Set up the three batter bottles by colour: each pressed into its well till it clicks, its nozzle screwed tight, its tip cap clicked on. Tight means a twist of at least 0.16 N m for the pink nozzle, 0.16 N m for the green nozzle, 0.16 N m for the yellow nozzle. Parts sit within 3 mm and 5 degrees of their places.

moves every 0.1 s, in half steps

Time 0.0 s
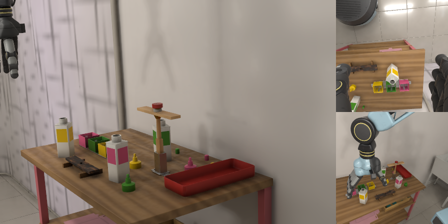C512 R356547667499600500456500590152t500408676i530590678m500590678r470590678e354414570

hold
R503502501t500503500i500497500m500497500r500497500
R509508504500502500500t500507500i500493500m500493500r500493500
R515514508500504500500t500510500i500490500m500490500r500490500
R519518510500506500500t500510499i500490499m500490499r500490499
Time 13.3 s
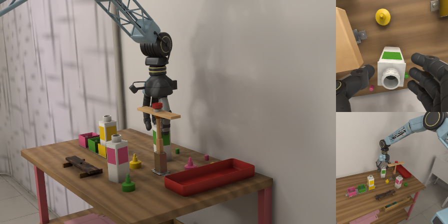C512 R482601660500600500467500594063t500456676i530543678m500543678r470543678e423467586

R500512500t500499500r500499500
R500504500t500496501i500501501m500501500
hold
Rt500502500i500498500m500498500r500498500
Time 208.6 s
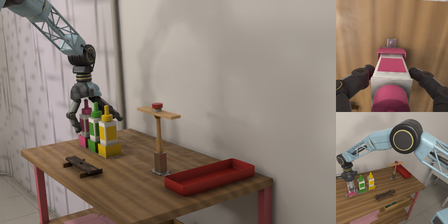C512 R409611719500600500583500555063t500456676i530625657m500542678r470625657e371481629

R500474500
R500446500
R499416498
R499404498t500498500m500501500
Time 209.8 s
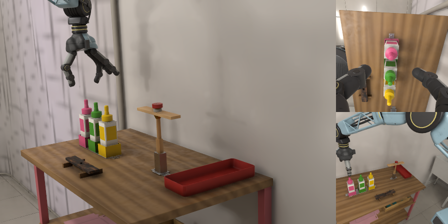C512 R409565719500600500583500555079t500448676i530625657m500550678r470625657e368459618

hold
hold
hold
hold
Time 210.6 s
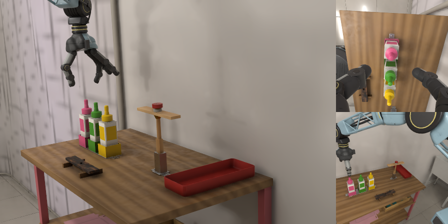C512 R409565720500600500583500555079t500448676i530625657m500550678r470625657e368459618

done
